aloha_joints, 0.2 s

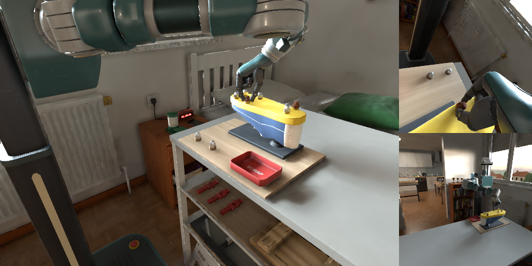R joints 96 50 -106 81 133 -85 -101, 508 -200 161, 0 1 -100, -59 81 0, 4, tips 17 33 124, 15 61 125, 7 45 63, -10 43 56, -22 42 51. Torso joints 685. Base. Camera -50 -673 397, 54 71 -45, 79 -62 -4
[1.677, 0.867, -1.850, 1.406, 2.317, -1.484, -1.770, 0.04, 0.017, 0.033, 0.124, 0.015, 0.061, 0.125, 0.007, 0.045, 0.063, -0.010, 0.043, 0.056, -0.022, 0.042, 0.051, 0.685, 0.000, 0.000, 0.000]

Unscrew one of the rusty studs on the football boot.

[1.669, 0.732, -1.849, 1.312, 2.234, -1.733, -2.130, 0.00, 0.017, 0.048, 0.119, 0.018, 0.044, 0.119, 0.007, 0.044, 0.063, -0.010, 0.043, 0.055, -0.021, 0.042, 0.051, 0.685, 0.000, 0.000, 0.000]
